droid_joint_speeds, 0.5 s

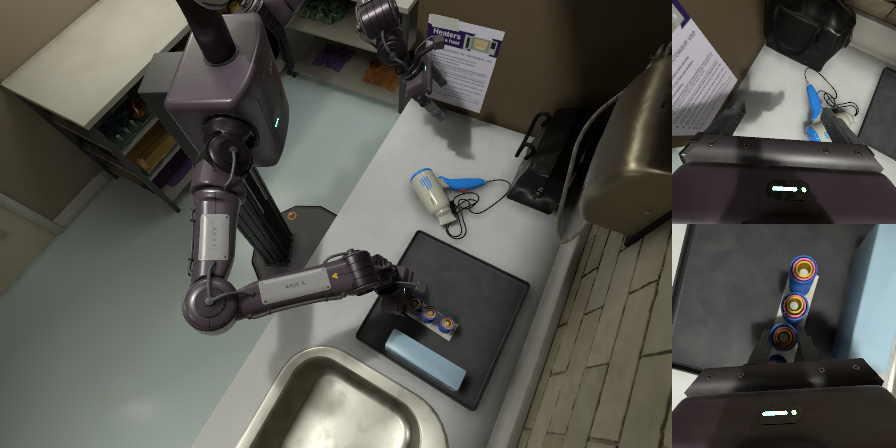R joints 49 85 -67 111 -46 -25 -65, 494 -415 946, 49 -9 -87, -17 -98 0, 35. L joints 117 34 -105 115 -72 -19 -14, 554 87 1151, 64 -4 -77, -6 -100 0, 110. Torso joints 801. Base. Camera 428 -661 1907, -15 44 -89, 99 8 -12

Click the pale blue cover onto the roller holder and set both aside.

[0.02, 0.02, 0.03, 0.02, -0.05, 0.01, 0.03, 0.54, 0.00, 0.00, 0.00, 0.00, 0.00, 0.00, 0.00, 0.00, 0.000, 0.000, 0.000, 0.000]
